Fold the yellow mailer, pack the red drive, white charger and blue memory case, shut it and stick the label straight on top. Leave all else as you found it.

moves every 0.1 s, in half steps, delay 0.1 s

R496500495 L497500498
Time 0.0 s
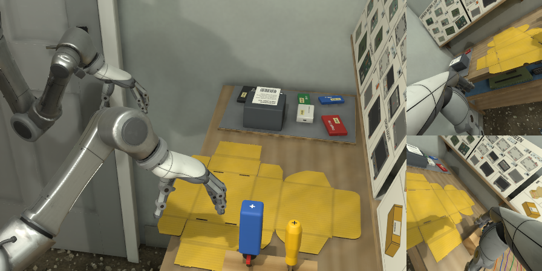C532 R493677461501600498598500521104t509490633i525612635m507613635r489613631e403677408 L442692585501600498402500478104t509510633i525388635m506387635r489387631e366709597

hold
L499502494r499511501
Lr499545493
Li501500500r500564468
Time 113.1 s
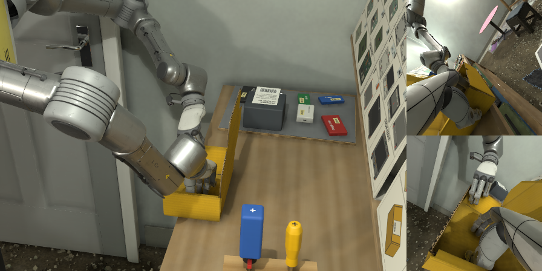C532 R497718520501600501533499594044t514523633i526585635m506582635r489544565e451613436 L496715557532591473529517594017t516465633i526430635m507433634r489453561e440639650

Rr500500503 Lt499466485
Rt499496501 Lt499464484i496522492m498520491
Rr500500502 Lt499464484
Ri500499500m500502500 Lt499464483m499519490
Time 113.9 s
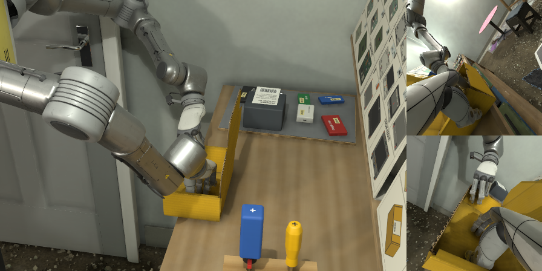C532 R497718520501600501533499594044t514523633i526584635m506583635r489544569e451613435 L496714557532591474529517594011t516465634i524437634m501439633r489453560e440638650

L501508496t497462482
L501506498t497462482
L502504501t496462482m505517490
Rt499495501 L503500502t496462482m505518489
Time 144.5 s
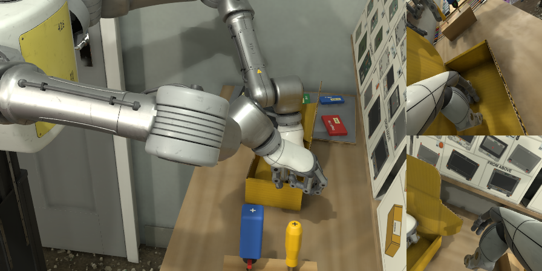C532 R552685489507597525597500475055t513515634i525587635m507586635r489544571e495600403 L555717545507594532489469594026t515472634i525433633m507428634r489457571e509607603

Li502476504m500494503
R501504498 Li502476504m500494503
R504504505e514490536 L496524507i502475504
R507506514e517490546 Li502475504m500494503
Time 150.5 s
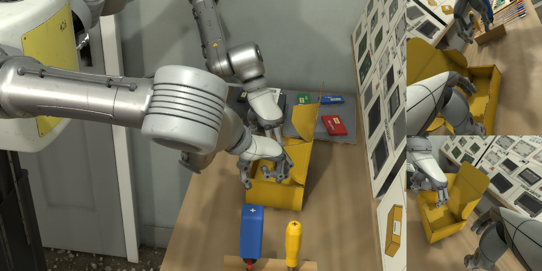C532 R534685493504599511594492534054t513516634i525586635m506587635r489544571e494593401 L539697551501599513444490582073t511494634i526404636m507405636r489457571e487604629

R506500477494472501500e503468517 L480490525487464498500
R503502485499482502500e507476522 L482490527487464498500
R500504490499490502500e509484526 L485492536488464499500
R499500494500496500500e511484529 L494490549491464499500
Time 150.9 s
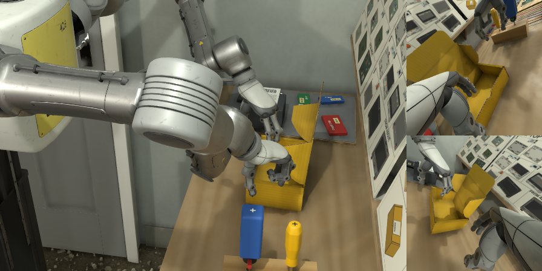C532 R536685489502600508586494550054t513516634i525586635m506587635r489544571e491589397 L536695557500600503425498566073t511494634i526404636m507405636r489457571e476606637

Re514486533 L505494568496466499500
L517494586498468499500
L524494596500468500500
L524496596500468500500
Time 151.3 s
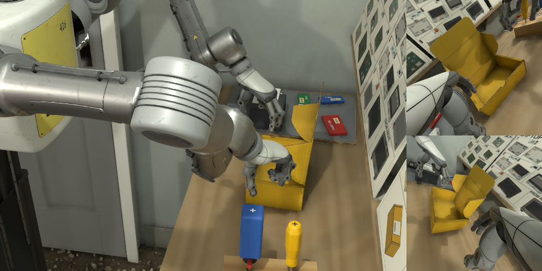C532 R536685489502600508586494551054t513516634i525586635m506587635r489544571e491589397 L538692573500600500411500546073t511494634i526404636m507405636r489457571e466602642

L528494591500468500500
L537494585502470501500
L555494569503474499500
L575496553503478499500
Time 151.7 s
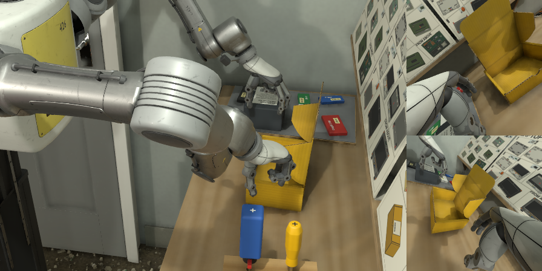C532 R536685489502600508586494551054t513516634i525586635m506587635r489544571e491589397 L546691591500600499403500525073t511494634i526404636m507405636r489457571e460597644

L588496541501480498500e544512481
L592496536501482498500
L593494534501482498500
L590496534503482499500
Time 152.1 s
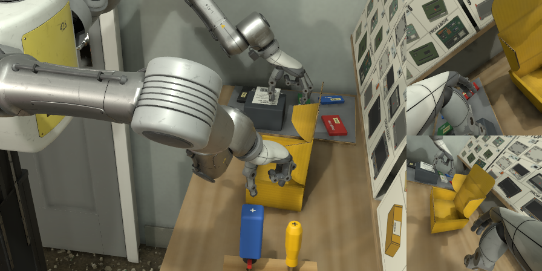C532 R536685489502600508586494551054t513516634i525586635m506587635r489544571e491589397 L564690601500600499401500511073t511494634i526404636m507405636r489457571e467599641

L587494532503484499500
L579496529501484498500
L560496522501488498500
L538498511501492498500
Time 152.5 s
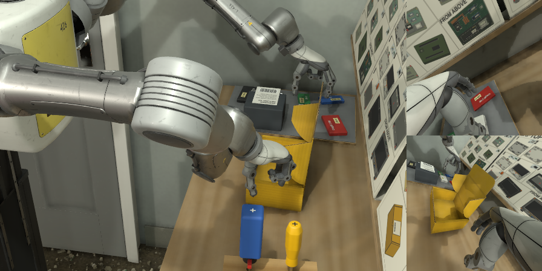C532 R536685489502600508586494551054t513516634i525586635m506587635r489544571e491589397 L582689609499600499400499499073t511494634i526404636m507405636r489457571e477603636

L516500501
L502500497
hold
hold
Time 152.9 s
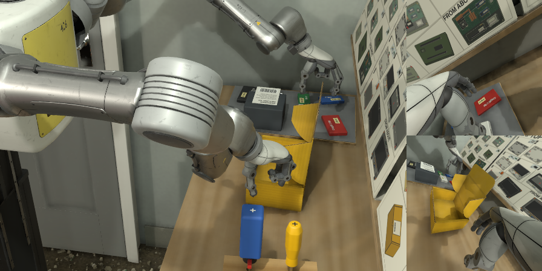C532 R536685489502600508586494551054t513516634i525586635m506587635r489544571e491589397 L586689610500600499400500497073t511494634i526404636m507405636r489457571e481604634

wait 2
L493502496
L492500494
L492500494
hold
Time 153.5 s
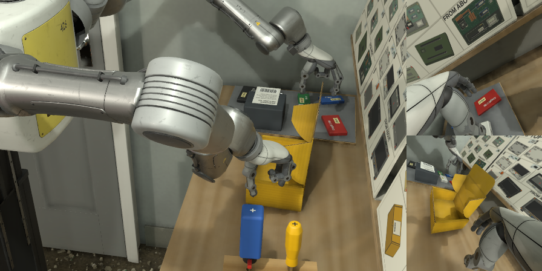C532 R536685489502600508586494551054t513516634i525586635m506587635r489544571e491589397 L586689610500600499400500497073t511494634i526404636m507405636r489457571e481604634

hold
hold
L495514497
L498530496502498501500
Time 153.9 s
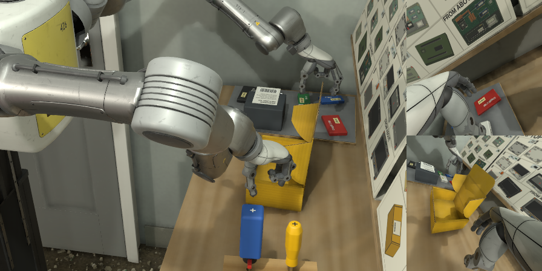C532 R536685489502600508586494551054t513516634i525586635m506587635r489544571e491589397 L586689610500600499400500497073t511494634i526404636m507405636r489457571e481604634

L502554497
L508570498500496500500e528548476
L519574496e537554467
L529568493e542556459
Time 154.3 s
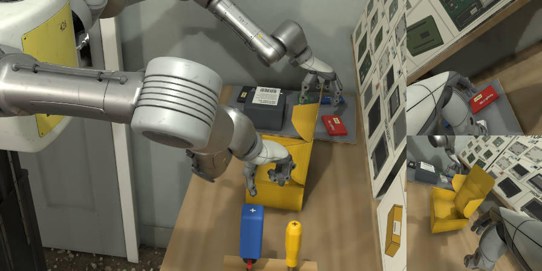C532 R536685489502600508586494551054t513516634i525586635m506587635r489544571e491589397 L588700610499600499400499495073t511494634i526404636m507405636r489457571e483610632

L536560486e548554450
L539550485
L533542486
L524534490
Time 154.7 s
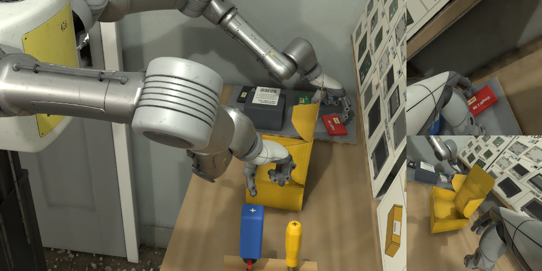C532 R536685489502600508586494551054t513516634i525586635m506587635r489544571e491589397 L596712608499600499400499495073t511494634i526404636m507405636r489457571e491620624

L510526492
L501516496
L493508496
Lm500499500
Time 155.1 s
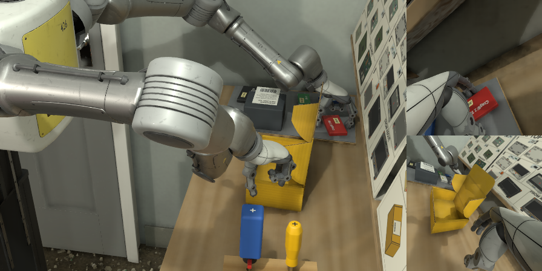C532 R536685489502600508586494551054t513516634i525586635m506587635r489544571e491589397 L600716608500600499400500495073t511494634i526404636m507406635r489457571e495625618

Lm500498500
hold
Lm500501500
Lt501497500i500504500m500505501
L491502496t501494500i500507500m500508501
Lt502491500i500510500m500512501
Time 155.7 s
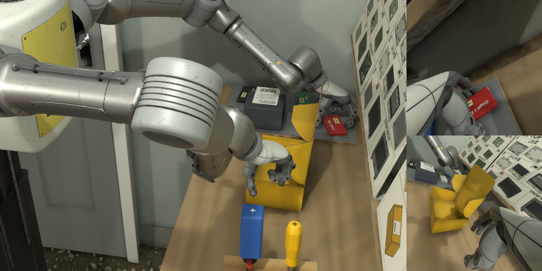C532 R536685489502600508586494551054t513516634i525586635m506587635r489544571e491589397 L600717608500600500400500495072t511494634i526405636m507406635r489457571e495625618

Lt502490500i500511500m500512500
Lt502491500i500505500m500506500
Lt500497500i500499500m500506499
Lt500495499i499505499r500500499
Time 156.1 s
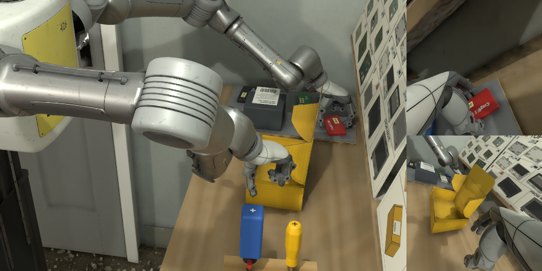C532 R536685489502600508586494551054t513516634i525586635m506587635r489544571e491589397 L600716608501600500400501495054t513484634i526414636m507414636r489457571e495625618

Lt501478496i498514498m499513497r500500497
Lt503464490i498522496m499520494
Lt503460488i498523495m499522493r500500497
Lt504460488i498523495m499522493r500500497
Lt503462489m499521494r500500497
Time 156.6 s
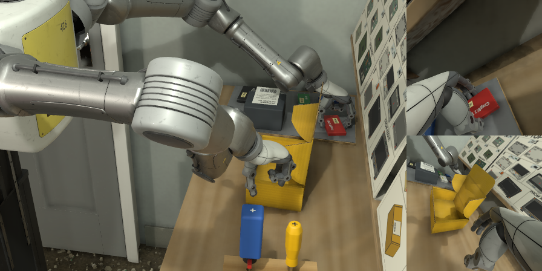C532 R536685489502600508586494551054t513516634i525586635m506587635r489544571e491589397 L600717608500600500400500495050t513482634i526416635m507416635r489456568e495625618

Lt502466491i498521496m500519495r500500497
Lt502471493i499518497m500517496r500499497
Lt501476495i499515498m500514497r500499497
Lt500482497i499512499m499511498r500499497
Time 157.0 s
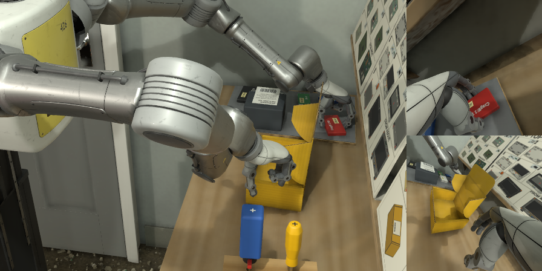C532 R536685489502600508586494551054t513516634i525586635m506587635r489544571e491589397 L600717608500600500400500495050t513483634i526417636m507416635r489456564e495625618

Lt499491499i499507499m500507499r500499497
L486498495t499491499r500499497
L481488497t500487498i499508498m500508498
L468470500t501479496i499511498m499510497r500499499
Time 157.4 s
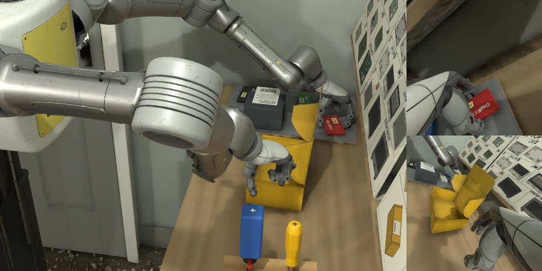C532 R536685489502600508586494551054t513516634i525586635m506587635r489544571e491589397 L600716608500600500400500495051t513485634i526417635m507417636r489455560e495625618

L454452503t502471494i499514498m499513497
L439434507t502467492i499516497m499515496
L432424507t502467492
L447416503t502469493i498516497e468432534
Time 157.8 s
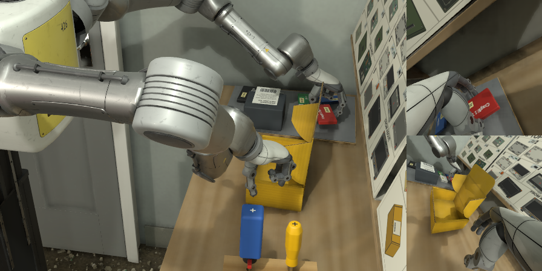C532 R536685489502600508586494551054t513516634i525586635m506587635r489544571e491589397 L592705609501600500400501495050t513484634i526418635m507417635r489454560e488618627

L462416496t501471493i498515497m500514496
L455434481t501473495i498514498m500513497
L434464470501502503500t501476495i499513498m500512497
L413488461t501478496i499512498m499511497
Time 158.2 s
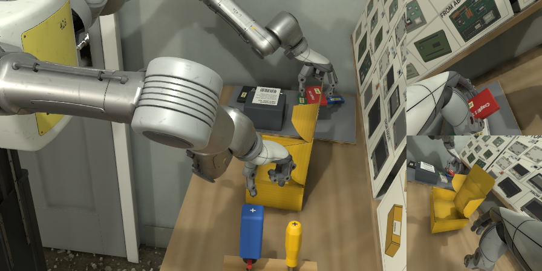C532 R536685489502600508586494551054t513516634i525586635m506587635r489544571e491589397 L582690608501600500400501495050t513484634i526418636m507417636r489454560e480605634

L401500457499504502500t500480496i499511498m499510497
L395508455499504502500t500481497m499510498
L396508454499504502500t500481497i499510499
L396508451501504503500t501477496i499511498m500511497
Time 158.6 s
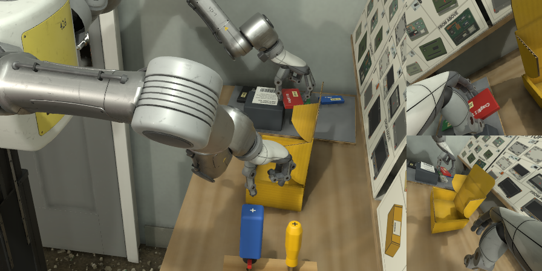C532 R536685489502600508586494551054t513516634i525586635m506587635r489544571e491589397 L563690600501600500400501497051t513484634i526418635m507417636r489454560e469602640

L399508449501506503500t501474495i499512498
L414510437501510503500t501475495e480490508
L433512424498514503500t501475495m499511497e496500502
L453510408499518502500t501475495e514518493
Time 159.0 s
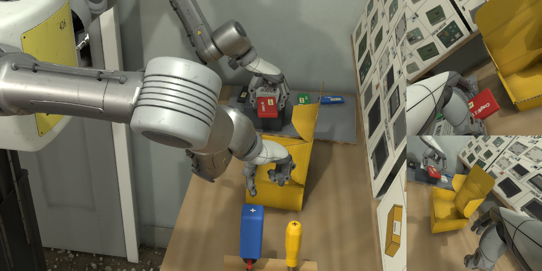C532 R535685489502600508586494551054t513516634i525586635m506587635r489544571e491589397 L545691589501600500400501502050t513484634i527418635m508417636r489454560e463600644

L466510397501522503500t501475496e527528489
L470510391501524503500t501476496e534534485
L472510392499524502500t501476496e538534480
L487510397499520502500t501476496e544530474
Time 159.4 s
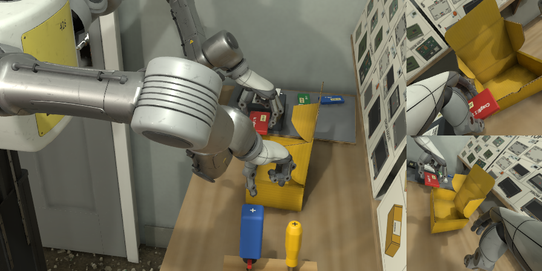C532 R536685489502600508586494551054t513516634i525586635m506587635r489544571e491589397 L538693569500600500401500517050t513484634i526418635m507417636r489454560e469606641

L508508402499514502500t501476496i498511498
L536508408500508500500t501476496
L554510416t501476496
L550532433t501475496
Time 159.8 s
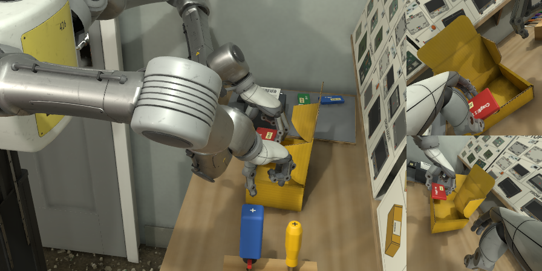C532 R536685489502600508586494551054t513516634i525586635m506587635r489544571e491589397 L542694549500600500403500526050t513484634i526418635m507417636r489454560e481616632

L535558449t501475495i499512498
L515582471t501475495e511550476
L502592489t501475495
L497580498t501475495
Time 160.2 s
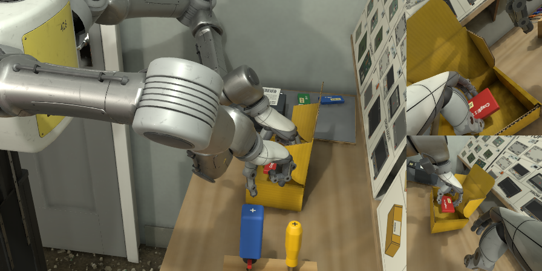C532 R536685489502600508586494551054t513516634i525586635m506587635r489544571e491589397 L549707540499600500403499526050t513484634i526418635m507417636r489454560e491627622

L494558501t501475495
L497534501t501476496
L496518499t501476496
Lt501476496
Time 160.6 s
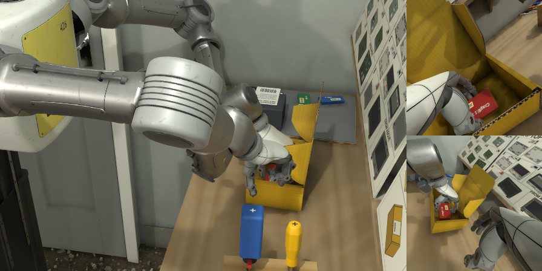C532 R536685489502600508586494551054t513516634i525586635m506587635r489544571e491589397 L549718540500600500403500526050t513484634i526418635m507417636r489454560e489636620

L498502499t501476496
Lt501475495
Lt501475495
Lt501474495
Lt501474495
Lt501474495
L498500499t501475495
Lt501475495
Lt501475495
Lt501474495
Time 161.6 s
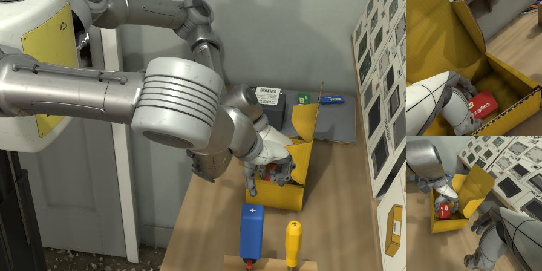C532 R536685489502600508586494551054t513516634i525586635m506587635r489544571e491589397 L549718541500600500403500526050t513484634i526418635m507417635r489454560e489636620

Lt501475495
Lt500487498i499506499m500506499
L497502498t500501500i500501500m500501500
Li500499500m500499500
hold
Lt500499500i500498500m500498500
Lt500500499
Lt499504500i500495500m500494500r500500501
Lt499507500i500491500m500489500r500502505
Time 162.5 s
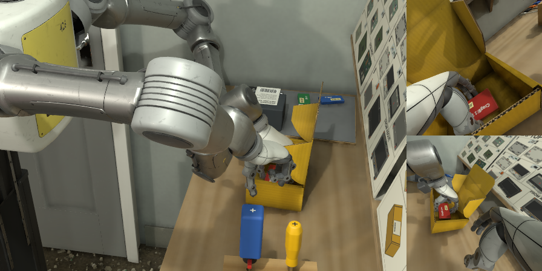C532 R536685489502600508586494551054t513516634i525586635m506587635r489544571e491589397 L549718541500600500403500526055t512487634i526416636m507416635r489454560e489636620

Li500491500m500487500r500503507
Lt500502500m500489500r500503507
Lr500501506
Lr500500504
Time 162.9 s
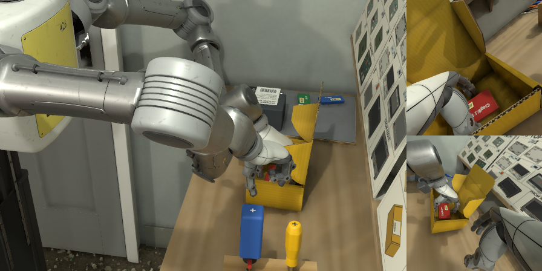C532 R536685489502600508586494551054t513516634i525586635m506587635r489544571e491589397 L549718541500600500403500526072t511493634i526406636m507403635r489457567e489636620

Lt500499500r500499503
Lm499500500
L498496499m500501500r500500501
L498486499m500502500
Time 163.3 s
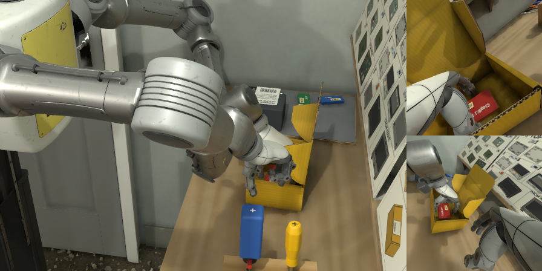C532 R536685489502600508586494551054t513516634i525586635m506587635r489544571e491589397 L549718541500600500403500526072t512492634i526406636m507402635r489456571e489636620

L497468498m500504500
L497448498
L496432499m500503500e499440523
L494424506e495428528
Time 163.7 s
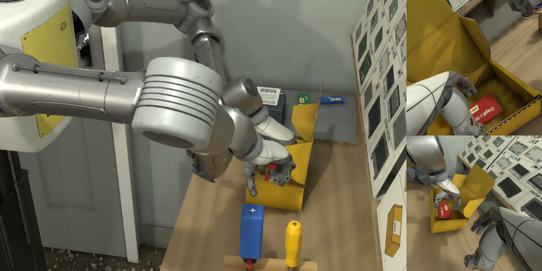C532 R536685489502600508586494551054t513516634i525586635m506587635r489544571e491589397 L549710541500600500403500526070t512492634i526406636m507405635r489457571e489632621

L484428516
L470436533
L452454552
L438478567
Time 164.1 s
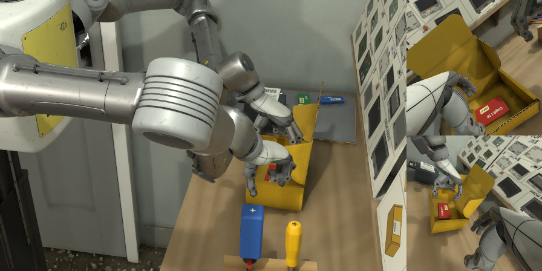C532 R536685489502600508586494551054t513516634i525586635m506587635r489544571e491589397 L546696546501600500403501526069t512492634i526406636m507406635r489457571e487620627

L445492578
L469496588502498501500
L497496594
L514496597502496501500
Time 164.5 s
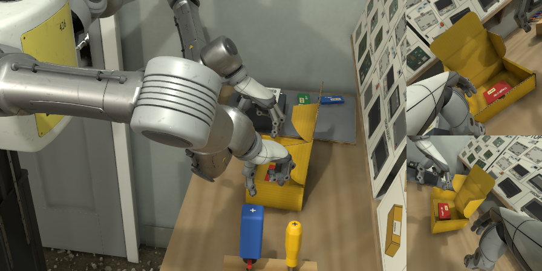C532 R535685489502600508586494551054t513516634i525586635m506587635r489544571e491589397 L537693563501600500403501525069t512492634i526406636m507406635r489457571e473611638

L522494599499496502500e447436525
L524492601500496500500e453440519
L530492598500496500500
L538494591
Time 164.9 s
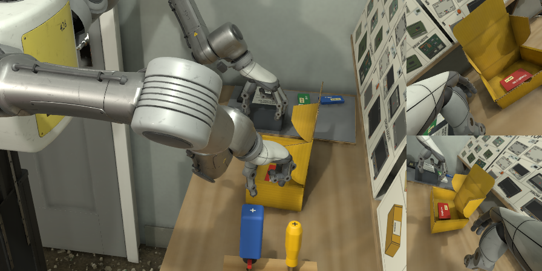C532 R536685489502600508586494551054t513516634i525586635m506587635r489544571e491589397 L542692584500600500403500523069t512492634i526406636m507406635r489457571e463600643

L552496584500498500500
L563496579
L569496573
L568498570
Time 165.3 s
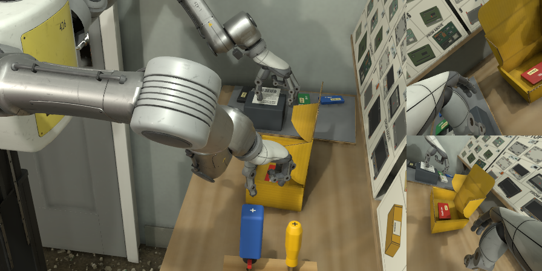C532 R536685489502600508586494551054t513516634i525586635m506587635r489544571e491589397 L554690602499600499402500522069t512492634i526406636m507406635r489457571e461595644

L567498569
L565498568502500501500
L564496565
L564494565
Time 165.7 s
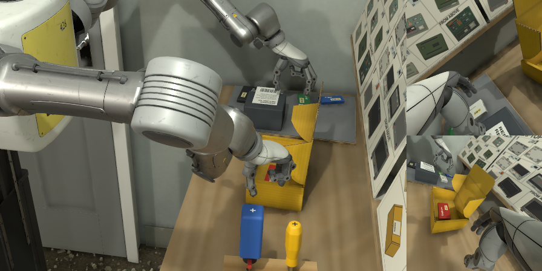C532 R536685489502600508586494551054t513516634i525586635m506587635r489544571e491589397 L569690618498600499402499522069t512492634i526406636m507406635r489457571e468595641

L553494553
L537494535
L517496514
hold
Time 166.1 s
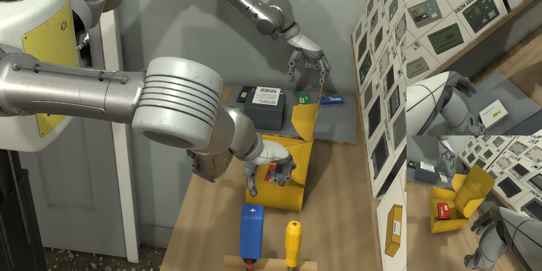C532 R536685489502600508586494551054t513516634i525586635m506587635r489544571e491589397 L580689629499600499402499522069t512492634i526406636m507406635r489457571e476595636

hold
L493500493
L493500493501500498500
hold
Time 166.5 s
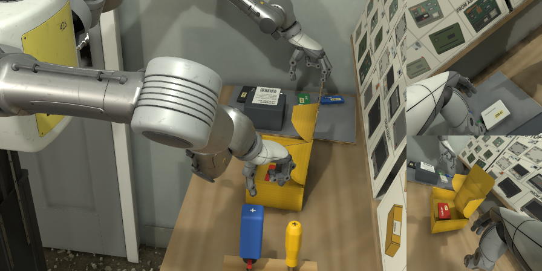C532 R536685489502600508586494551054t513516634i525586635m506587635r489544571e491589397 L581689629499600499402499522069t512492634i526406636m507406635r489457571e477595635

L493500493
hold
L493506493
L493520493
L492542494e526536486
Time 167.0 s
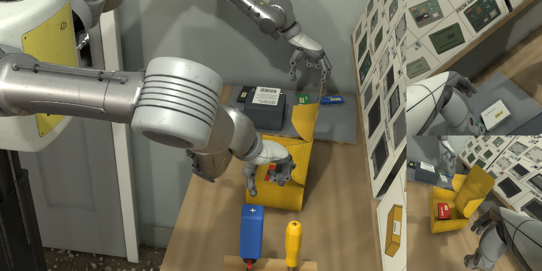C532 R536685489502600508586494551054t513516634i525586635m506587635r489544571e491589397 L581689629499600499403500522069t512492634i526406636m507406635r489457571e477595635

L493564496e532548481
L493578496
L492582490
L492574490
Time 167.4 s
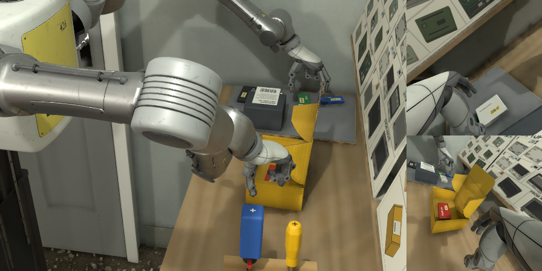C532 R536685489502600508586494551054t513516634i525586635m506587635r489544571e491589397 L581701630499600499403499522069t512492634i526406636m507406635r489457571e482601633

L491562489
L491544489
L491524489
L492508487
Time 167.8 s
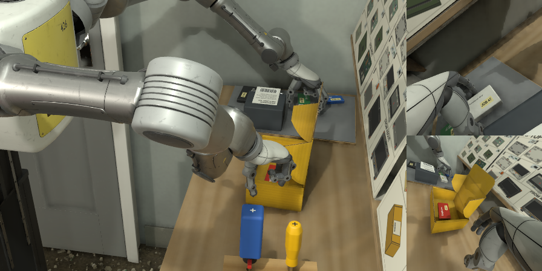C532 R536685489502600508586494551054t513516634i525586635m506587635r489544571e491589397 L581715630499600498403499522069t512492634i526406636m507406635r489457571e485611630

hold
hold
hold
R498502499 L491498489t501496500i500503500m500503500
Lt501493500i500507500m500507500
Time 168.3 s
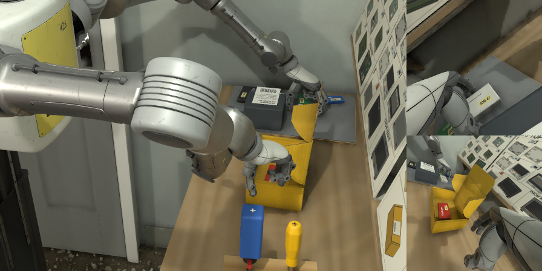C532 R536685489502600508586494551054t513516634i525586635m506587635r489544571e491589397 L581717630500600499403500522069t512492634i526406636m507407635r489457571e486612630

Lt502490501i500510500m500510501
Lt502489501i500511500m500512501
Lt501491500i500505500m500511500
L488500489502498501500t500497500i500499500m500506500
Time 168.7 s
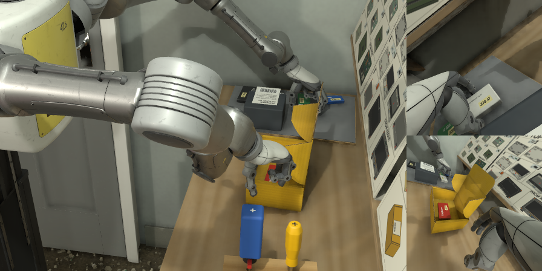C532 R536685489502600508586494551054t513516634i525586635m506587635r489544571e491589397 L582716630500600499403500522052t513482634i526415636m507412636r489457571e486612630

Lt500502499m500506499
Lt501486497i499509499m500508498r500500499
Lt503470492i498518497m499515495r500500497
Lt504457486i498523495m499521493
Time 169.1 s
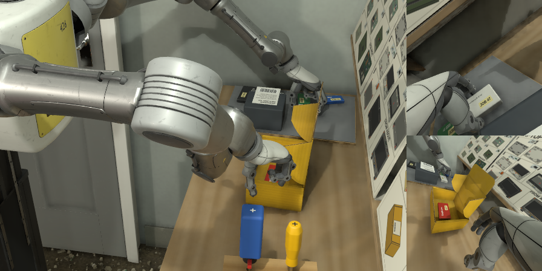C532 R536685489502600508586494551054t513516634i525586635m506587635r489544571e491589397 L582716630500600498402500522049t513481634i526415636m507416635r489457571e486612630

Lt504459486r500500497
Lt504459486i498523495m499521494r500500497
Lt504461487r500500497
Lt503464489i498521496m499519495r500500497
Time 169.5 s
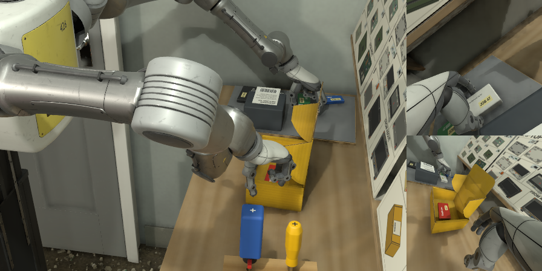C532 R536685489502600508586494551054t513516634i525586635m506587635r489544571e491589397 L581717630500600498402500522046t514479634i526417635m507417635r489457567e486612630

Lt503468491i498519497m500517496r500499497
Lt502472493i498516497m500515496r500499497
Lt501477495i499514498m500512497r500499497
L489494488t500486498i499509499m500508499r500499497
